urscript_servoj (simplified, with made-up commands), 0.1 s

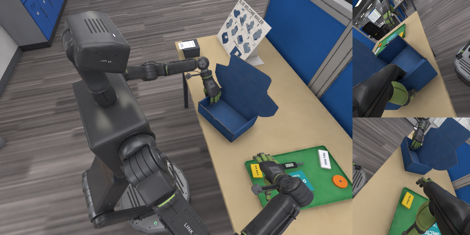R joints 17 64 -13 97 95 -76 -53, 423 -361 877, -1 0 -100, 45 90 0, 96, tips 15 -36 106, 21 130 107, 4 130 108, -12 131 105, -31 125 83. L joints 46 28 -43 77 79 -81 -61, 505 123 818, -1 0 -100, -1 100 0, 3, tips 15 -39 123, 18 -58 125, 3 -56 124, -12 -55 121, -27 -56 109. Torso joints 413. Base. Camera 55 -447 1664, 22 54 -81, 88 -47 -7
right: servoj([0.2984, 1.1132, -0.2216, 1.6937, 1.6518, -1.3212, -0.9248])
right: rq_move(0)
right: set_thumb([0.015, -0.036, 0.106])
right: set_index([0.021, 0.130, 0.107])
right: set_middle([0.004, 0.130, 0.108])
right: set_ring([-0.012, 0.131, 0.105])
right: set_little([-0.031, 0.125, 0.083])
left: servoj([0.7988, 0.4889, -0.7444, 1.3408, 1.3857, -1.4072, -1.0574])
left: rq_move(247)
left: set_thumb([0.015, -0.039, 0.123])
left: set_index([0.018, -0.058, 0.125])
left: set_middle([0.003, -0.056, 0.124])
left: set_ring([-0.012, -0.055, 0.121])
left: set_little([-0.027, -0.056, 0.109])
set_torso([0.413])
set_base([0.000, 0.000, 0.0000])

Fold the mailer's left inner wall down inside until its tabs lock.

right: servoj([0.2989, 1.1133, -0.2222, 1.6966, 1.6506, -1.3207, -0.9218])
right: set_index([0.021, 0.129, 0.107])
left: servoj([0.7977, 0.4908, -0.7437, 1.3426, 1.3853, -1.4060, -1.0572])
left: rq_move(255)
left: set_thumb([0.018, -0.071, 0.106])
left: set_index([0.020, -0.036, 0.114])
left: set_middle([0.004, -0.048, 0.119])
left: set_ring([-0.012, -0.051, 0.119])
set_base([0.015, -0.053, 0.0641])
